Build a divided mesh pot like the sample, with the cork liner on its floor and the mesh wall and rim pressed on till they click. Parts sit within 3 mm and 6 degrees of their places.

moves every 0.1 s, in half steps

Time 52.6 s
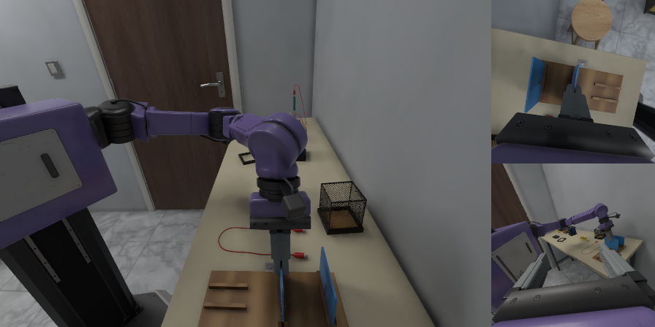C528 R397535282566507575575505434094e282554257 L507586317497594466400499507002e480551413

L535400537500468500500e503464516
L555398559500458500500e499460532
L574408582500452500500e495464541
L585420597500450500500
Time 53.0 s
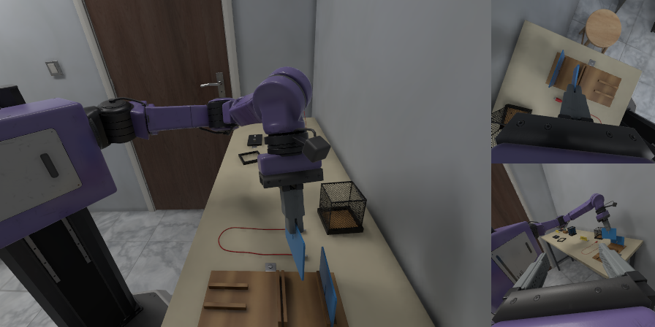C528 R397535282566507575575504434094e282554257 L516570326505594466401499485002e480545417

L592436606500448500500
L599448610501448498500
L600458613501448498500
L602468616503448499500
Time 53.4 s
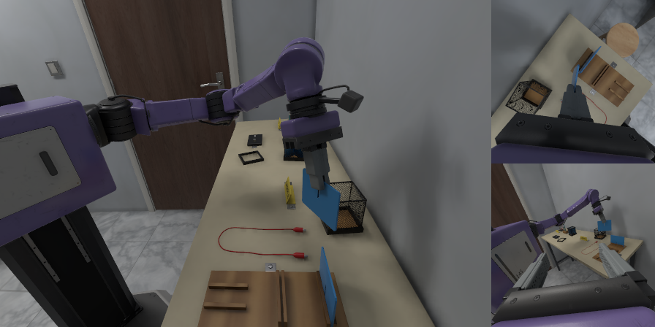C528 R397535282566507575575504434094e282553258 L531562343514594468409500458002e479541424

L601480617502448501500
L600490615500450500500e491494524
L591504605500454500500e495504518
L575518589501462498500e495508513
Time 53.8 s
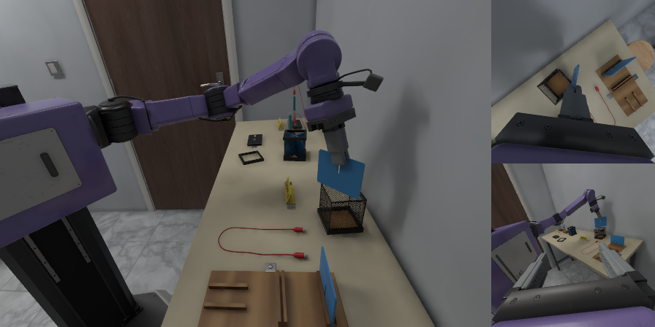C528 R397535282566507575575505434094e282554257 L547561361521594473423499436002e477539428

L552526560501472498500
L531528537
L514520518
hold
